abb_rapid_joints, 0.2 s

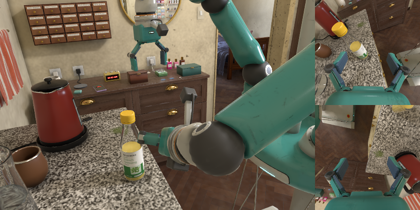R joints -17 28 66 -19 92 94, 516 -169 1141, -1 0 -100, 97 23 -1, 96. L joints 7 41 80 45 71 41, 573 91 1028, 3 -88 -47, -92 16 -35, 96. Torso joints 534. Camera 715 516 1312, -28 -88 -39, -94 32 -6
T_ROB_R: MoveAbsJ [-16.7,28.2,66.1,-19.2,91.9,94.0], vmax, fine, tool0;
T_ROB_R: g_MoveTo 96.0;
T_ROB_L: MoveAbsJ [7.3,41.2,79.6,45.1,70.8,40.9], vmax, fine, tool0;
T_ROB_L: g_MoveTo 96.0;
Set_torso [534.0];

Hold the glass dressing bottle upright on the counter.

T_ROB_R: MoveAbsJ [-16.9,30.0,65.6,-19.1,90.7,102.7], vmax, fine, tool0;
T_ROB_L: MoveAbsJ [9.1,43.6,83.0,53.5,67.2,38.9], vmax, fine, tool0;
